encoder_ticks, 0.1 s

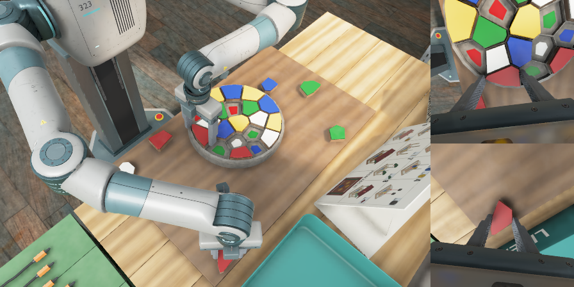R joints 87 19 -89 52 -92 88 -104, 791 -193 44, -1 0 -100, 68 73 0, 50. L joints 87 18 -89 113 88 -92 9, 492 1 63, 0 1 -100, 100 7 0, 85. Torso joints 672. Base. Camera 917 -364 879, -38 38 -84, 71 70 0
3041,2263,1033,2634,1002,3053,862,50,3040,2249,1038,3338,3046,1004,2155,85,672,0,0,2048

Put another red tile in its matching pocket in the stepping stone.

3051,2264,1035,2636,1006,3063,862,40,3046,2249,1044,3339,3054,999,2155,85,672,0,0,2048
